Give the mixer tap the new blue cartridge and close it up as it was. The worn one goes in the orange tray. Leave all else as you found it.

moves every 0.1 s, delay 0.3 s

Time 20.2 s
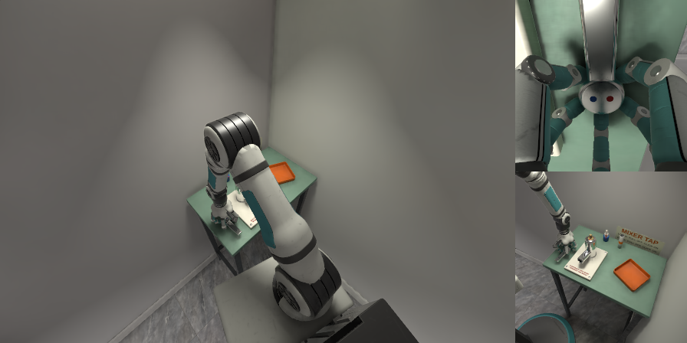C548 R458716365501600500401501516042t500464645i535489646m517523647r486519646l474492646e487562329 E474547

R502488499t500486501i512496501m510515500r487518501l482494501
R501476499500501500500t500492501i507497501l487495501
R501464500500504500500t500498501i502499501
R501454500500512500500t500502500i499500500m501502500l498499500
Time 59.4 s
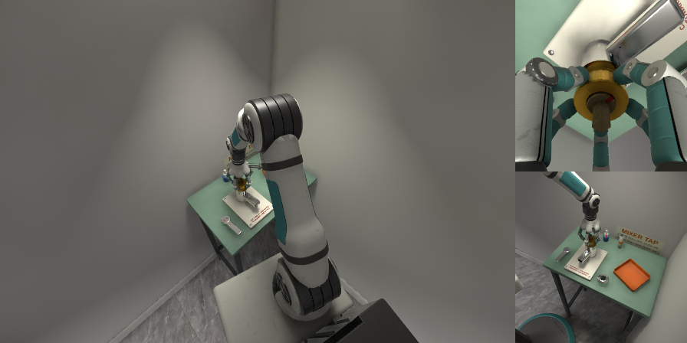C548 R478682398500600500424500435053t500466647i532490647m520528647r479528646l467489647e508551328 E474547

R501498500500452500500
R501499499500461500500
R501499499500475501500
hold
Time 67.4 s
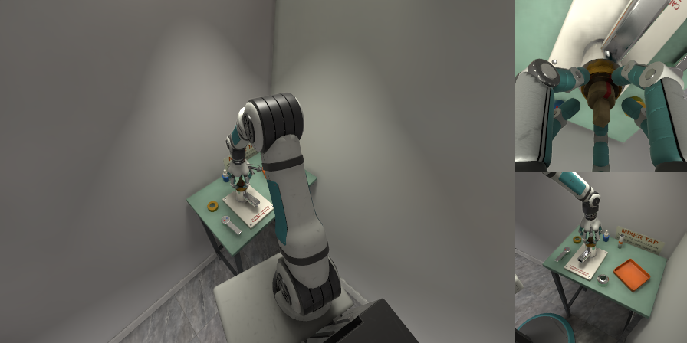C548 R478681398500600500407500463047t500469647i529491647m518525647r481526647l470490647e508551327 E474547

Rt500505500i494502500m496495500r503496500l506502500
Rt500505500i494502500m496495500r503496500l506502500
Rt500505500i498501499m496495499r503496500l506502499
Rt500505500m499499499r503496500l504501499
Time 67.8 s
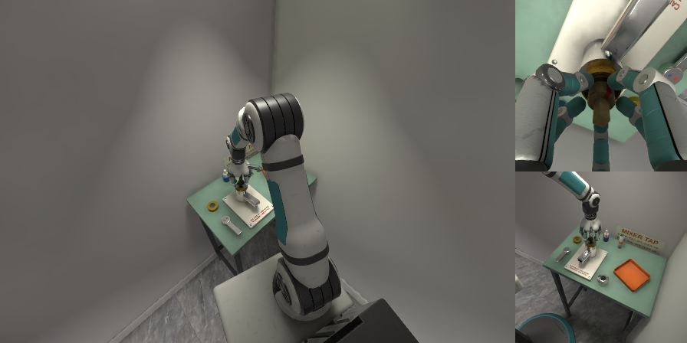C548 R478681398500600500407500463035t500475647i522493647m514519647r484522647l476493647e508551327 E474547

Rt500500499r503496500l501500499
Rr503496500
Rt500505498i495501498m497495498r502497498l506502498
Rt500512495i486504493m491488493r507490493l514504493
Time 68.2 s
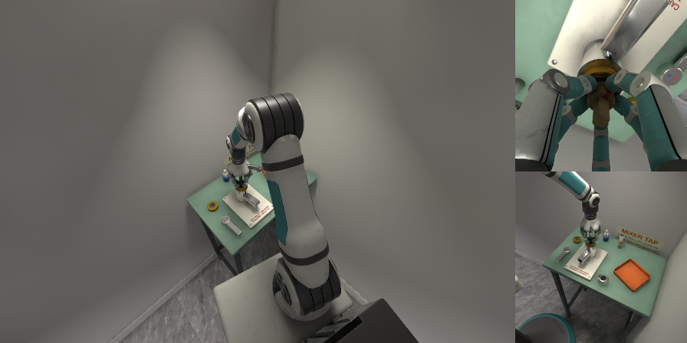C548 R478681398500600500407500463027t500479648i521493647m512518648r487518647l480494648e508551327 E474547

Rt500517492i478507488m487482488r512484488l521507488
R501498499t500518491i476508486m485480486r513482487l523507486
R501492499i477507486m486480486
R501485499
R501476499r513482487
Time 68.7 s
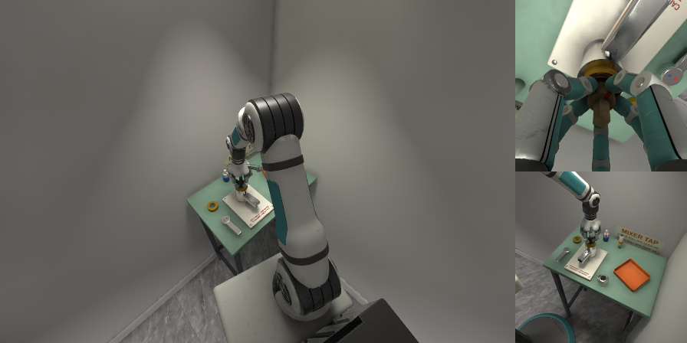C548 R478681398500600500407500463024t500480647i520494647m512517647r488516646l481494647e508551327 E474547

R501468500
R503463501
R507465504500501500500
R517477511500503500500
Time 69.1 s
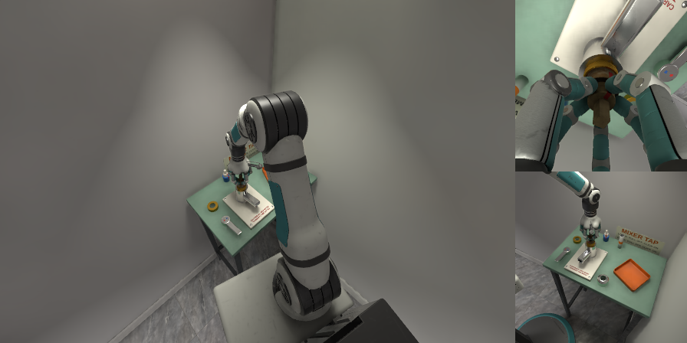C548 R478675397500600500407500463024t500480647i520494647m511517647r488516646l481494647e509549325 E474547

R526490521500506500500
R535497528499509500500
R540499532499512500500
R543499533500513500500
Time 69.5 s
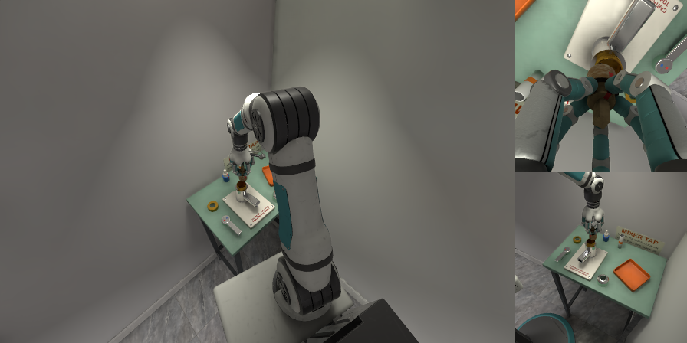C548 R483663402500600501406501466024t500480647i520494647m511517647r488516646l481494647e512545321 E474547

R543499532501513500500
R542499532501512500500
R541499532500512500500
R541499533500513500500
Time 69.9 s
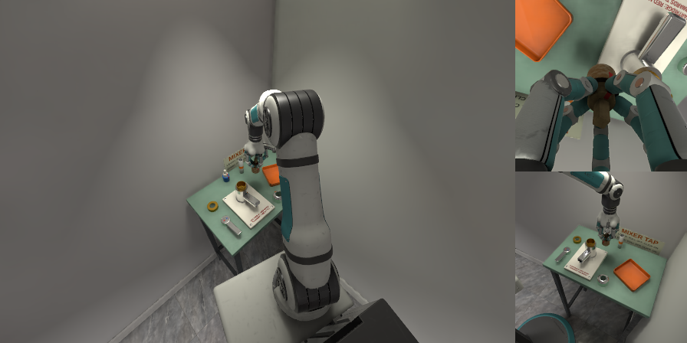C548 R499663415500600499402500483024t500480647i520494647m511517647r488516646l481494647e517549328 E474547

R541500533501513500500
R538505530501512499500
R534512527501511499500
R527524521500511500500
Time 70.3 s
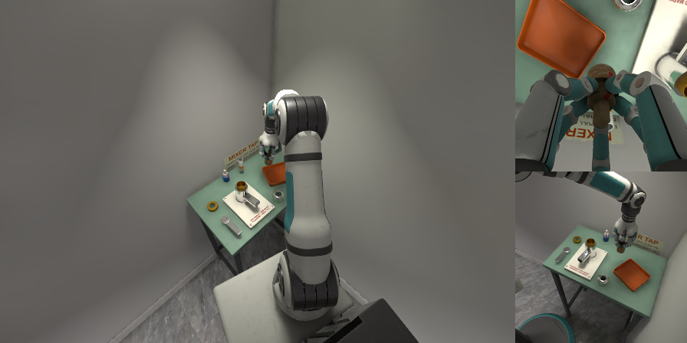C548 R516663430500600499400500502024t500480647i520494647m511517647r488516646l481494647e523556337 E474547

R521534515500511500500
R513544509501512500500
R506549504501512500500
R501551500501510499500
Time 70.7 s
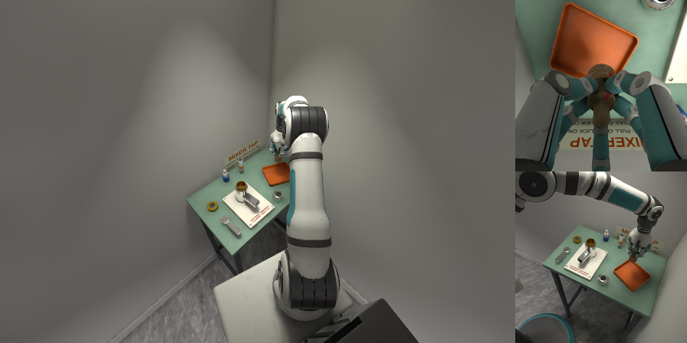C548 R531673442500600499402500521024t500480647i520494647m511517647r488516646l481494647e530569349 E474547

R500549498501507499500
R500540498
R500530498i477506486m487479486r514482487l523506486
R500518499
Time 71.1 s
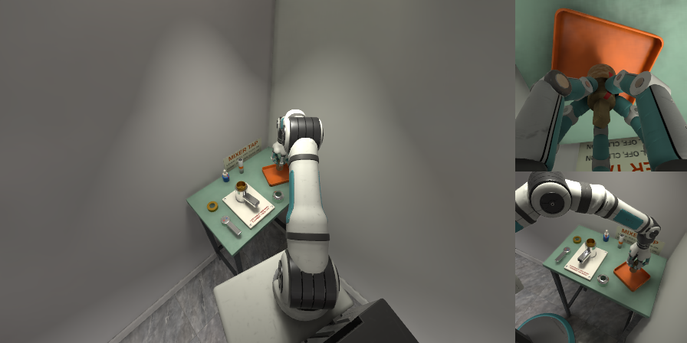C548 R532692444500600500406500534024t500480647i520494647m511517647r488516646l481494647e530578354 E474547

R500509499
R500503499
hold
hold
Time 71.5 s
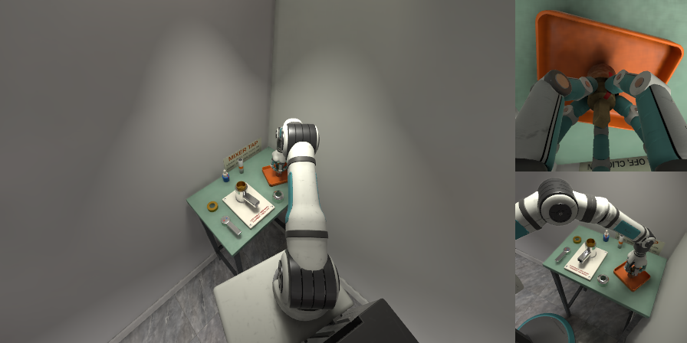C548 R532705443500600500406500535024t500480647i520494647m512516647r489516646l481494647e531586358 E474547

hold
hold
R499499498
hold
R499499498
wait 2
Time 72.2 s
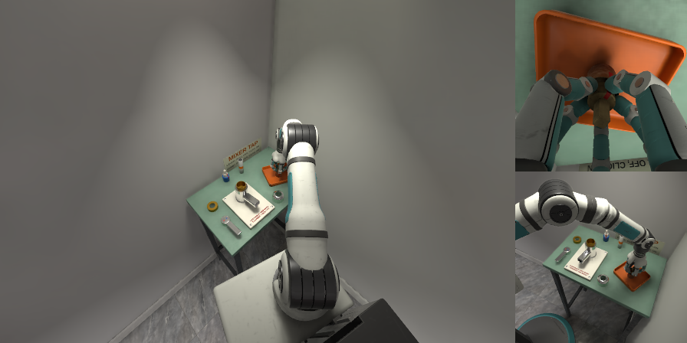C548 R532705443500600500406500535024t500480647i520494647m512516647r489516646l481494647e530586358 E474547

R500500499
R500501499
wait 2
Rt500509496i488503494m493489494r507490494l512503494
R500500498t500501500i499500500m500499500r500499500l501500500
Rt500499500i501500500m500501500r500501500l499500500
Rr500501500
Rt500499499i500500499m500500499r500500499l500500499
Ri501500499m501500499r500500499l499500499
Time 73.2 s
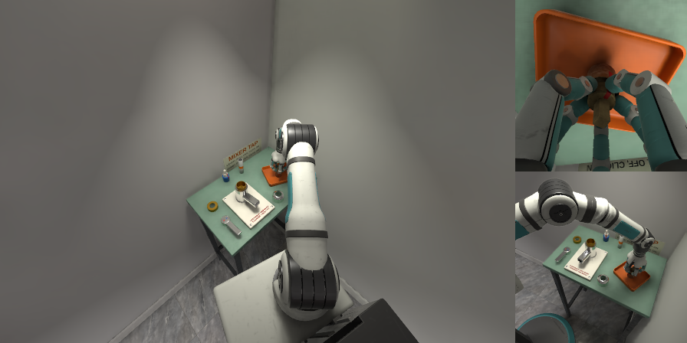C548 R532705443500600500406500535027t500478647i521493647m513518647r488517647l480494647e530586358 E474547

Rt500495499i504498499m503504499r497504499l495498499
R500498499t500491500i509497500m506507500r494508500l491496500
R500494499t500489500i510496500m507509500r492510500l489496500
R500488499t500493500r495507500l492497500
R500476498i504499500m502503500r498503500
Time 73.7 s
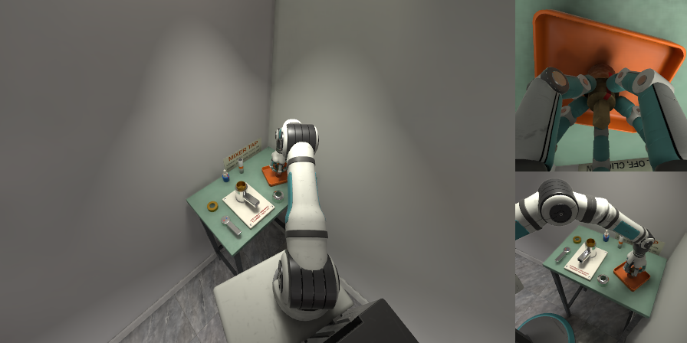C548 R532705443500600500406500535030t500477646i522493646m513519646r487518646l478494646e530586358 E474547

R500466498
R496463498
R488467497500501500500
R474475496500504500500
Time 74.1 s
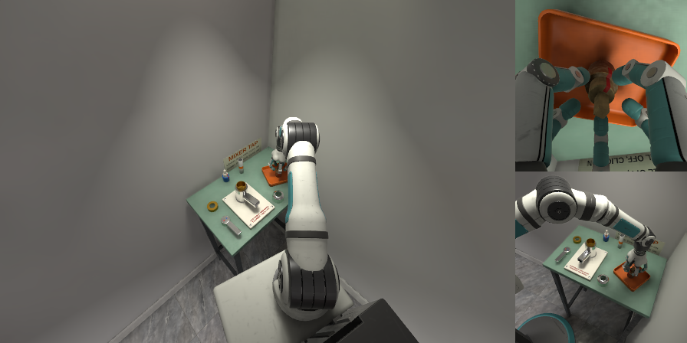C548 R532698443500600500406500535050t500467646i532490646m520527647r480527646l468490646e530580355 E474547

R462483495500507500500
R453491493499508500500
R449496493499509500500
R447498493500509500500
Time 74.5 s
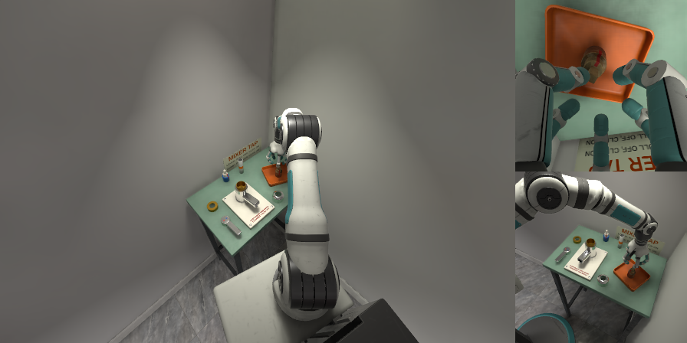C548 R526687443500600501407500538050t500467646i532490646m519527646r481527646l468490646e527575353 E474547

R447499493500509501500
R448499493500509501500
R449499493500509500500
R448499492500509500500
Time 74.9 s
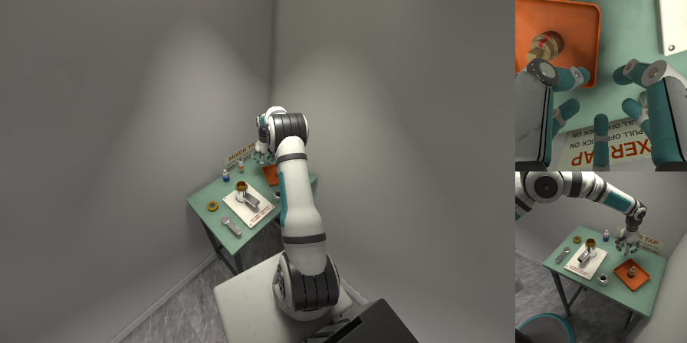C548 R502685440501600500414501551050t500467646i532490646m519527646r481527646l468490646e515574350 E474547

R448499493500509501500
R448499493500509501500
R449501493501508500500
R452506493500507500500
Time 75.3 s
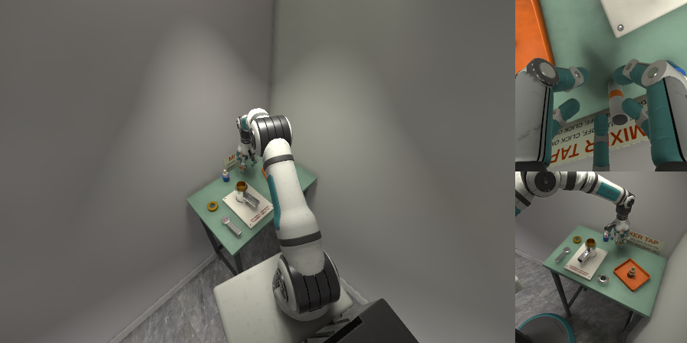C548 R479685437501600500422501562050t500467646i532490646m519527646r481527646l468490646e505577349 E474547

R458511495500506501500
R472518496
R485520497
R496513499
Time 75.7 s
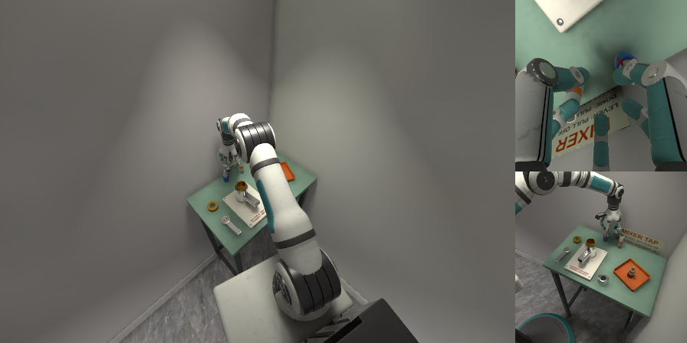C548 R458686434501600500430501571050t500467646i532490646m519527646r481527646l468490646e495583349 E474547

hold
R502499499
hold
hold
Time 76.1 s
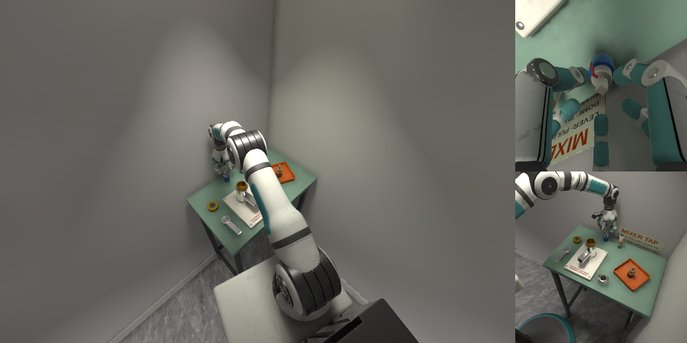C548 R451693433500600500431501572050t500467646i532490646m519527646r481527646l468490646e493588350 E474547

hold
R502499500
R503499500
hold
hold
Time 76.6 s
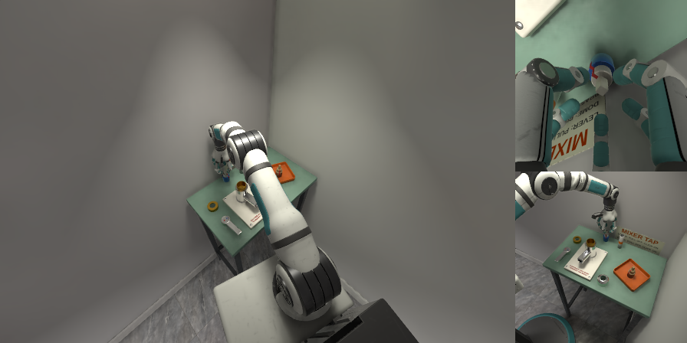C548 R451693433500600500431500572050t500467646i532490646m519527646r481527646l468490646e493588350 E474547

hold
R500509499
R499519500
R500525500
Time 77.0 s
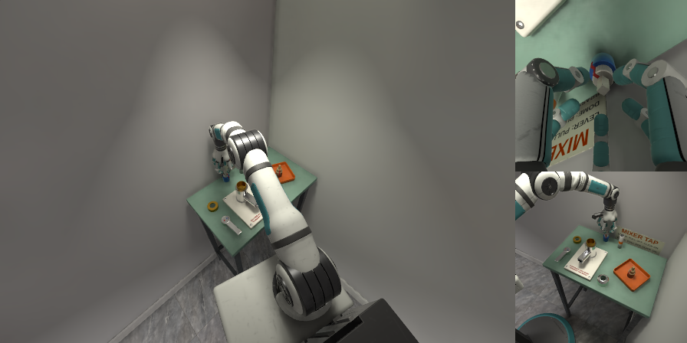C548 R452693434500600500431500572050t500467646i532490646m519527646r481527646l468490646e493588350 E474547

R501523500
R502518499
R501510499
R501504499
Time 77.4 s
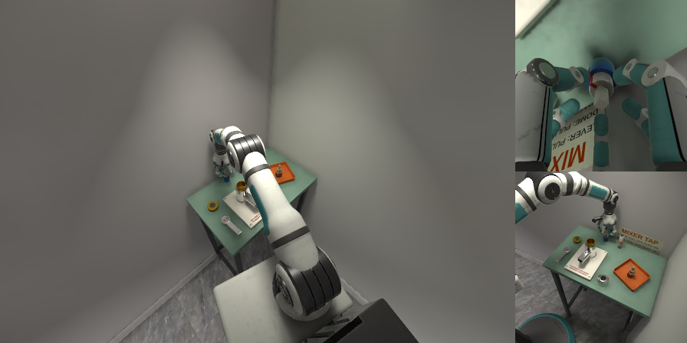C548 R451702434500600500431500572050t500467646i532490646m519527646r481527646l468490646e492592352 E474547

hold
hold
hold
Rt500503500i497501500m498497500r501498500l502501500
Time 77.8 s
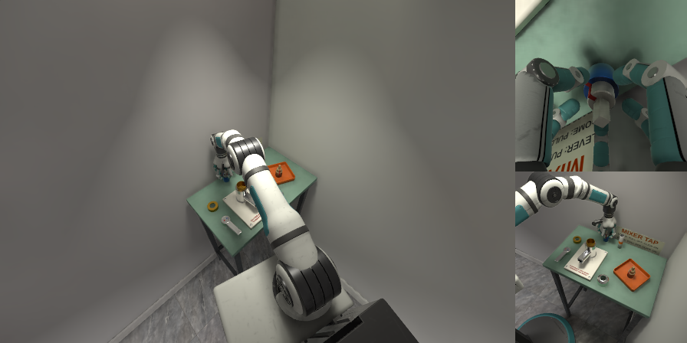C548 R451706434500600500431500572050t500467646i532490646m519527646r481527646l468490646e492596352 E474547

R502499499500501500500t500504500i496501500m497496500r502497500l504501500
Rt500504500i496501500
Rt500504500i496501500m497496500r502497500l504501500
Rt500504500i496501500m497496500r502497500l504501500
Rt500504500i496501500m497496500l504501500
Rt500504500i496501500m497496500r502497500l504501500
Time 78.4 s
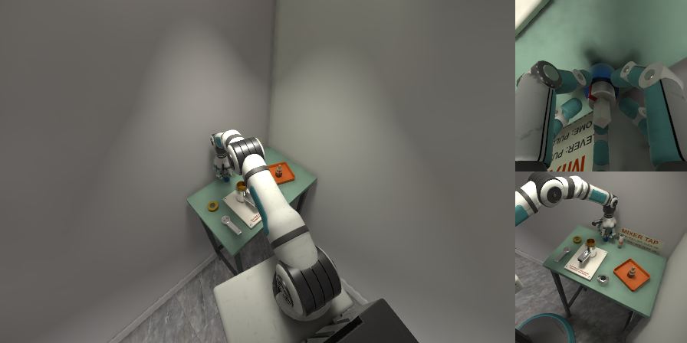C548 R451706434500600500431500573043t500471646i528491646m517523647r482524646l471491646e492596353 E474547

Rt500504500i496501500m497496500r502497500l504501500
Rt500504500i496501500m497496500l504502500
Rt500504500i496502500m497496500r502497500l504502500
Rt500499500i496502500m500500499r502497500l504502500
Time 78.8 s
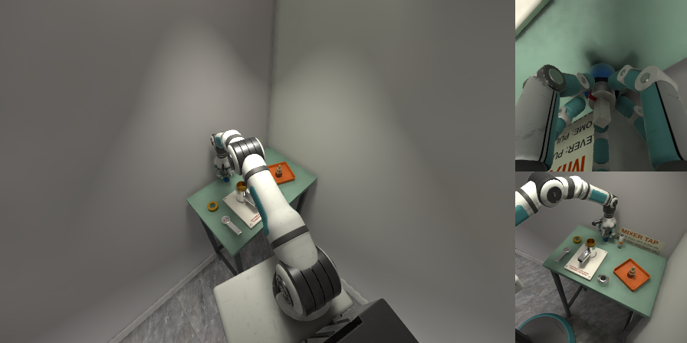C548 R451706434500600500431500573032t500476646i524492646m513519647r485521646l476492646e492596353 E474547

Rt500499500i495502500m500500499r502497500l504501500
R501499500i500500499r502497500l500499500
Rr503497501
R501499499500499500500t500506498i491503496m495493497r504494497l509503496
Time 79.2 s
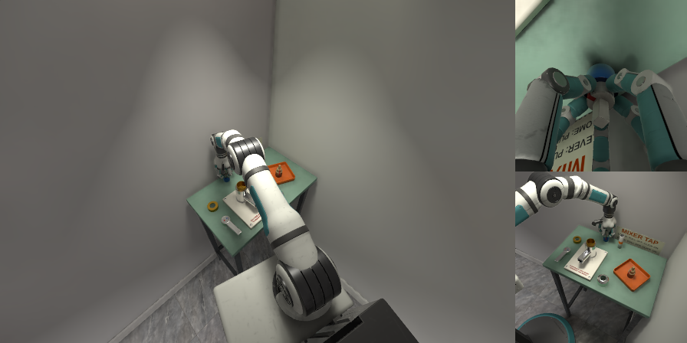C548 R451706434500600500431500573029t500477647i521494647m512518647r487518646l479493647e492596353 E474547

Rt500512494i482506491m490486491r509488491l517506491
Rt500517491i476508486m487481487r513483486l523508486
Rt500515492r512483487l522507487
hold
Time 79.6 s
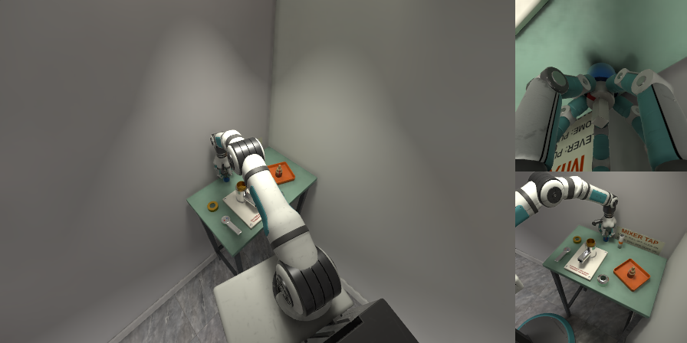C548 R451706434500600500431500572026t500478646i520494646m512517646r488516647l480493646e492596353 E474547

R502497499
R502492499
R502483499
R501469499500501500500
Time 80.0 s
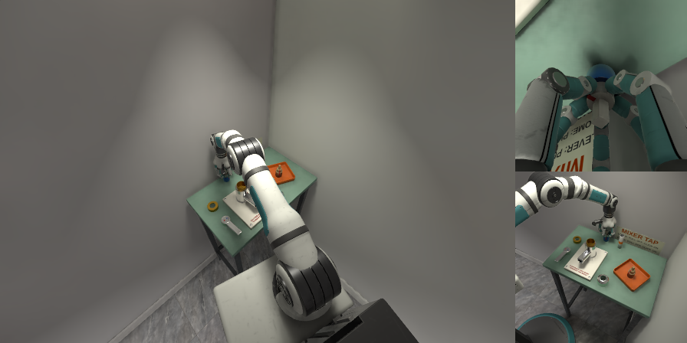C548 R451706434500600500431500572024t500479646i519494646m511516646r489516645l481494646e492596352 E474547

R501456499500503500500
R502447498500505500500i477507486m488483488r511484489l522506488
R504444496500507500500
R509447490500508500500
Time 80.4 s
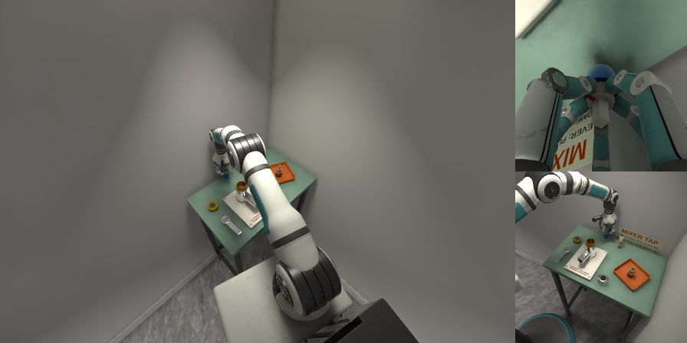C548 R451697434500600500431500573024t500479646i519494646m511516646r489516645l481494646e492592351 E474547

R514454483500508500500
R521466474500507500500
R526478466499507500500
R531489459499508500500
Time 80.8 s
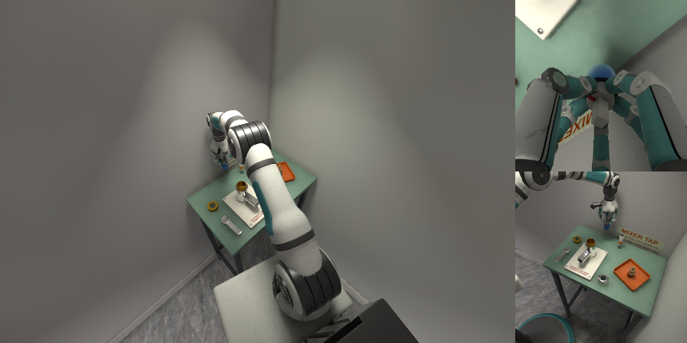C548 R454672430500600500441500580024t500479646i519494646m511516646r488516645l481494646e497573343 E474547

R534496456500508500500
R534499455500508500500
R533500456499508500500
R527504464
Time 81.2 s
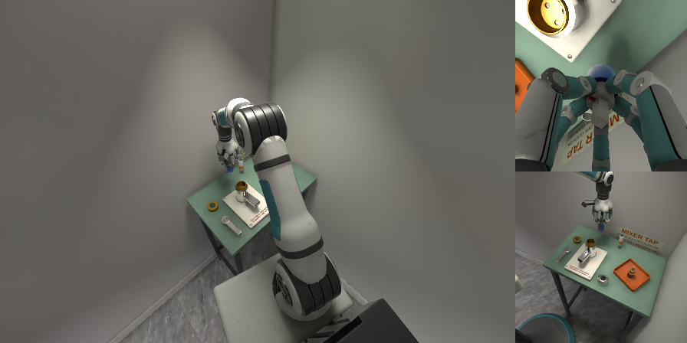C548 R465667416500600500449500586024t500479646i519494646m511516646r488516645l481494646e502559335 E474547

R519507475499502499500
R510505488
R504501496500501500500i476507486r511485490l522506487
R501499499
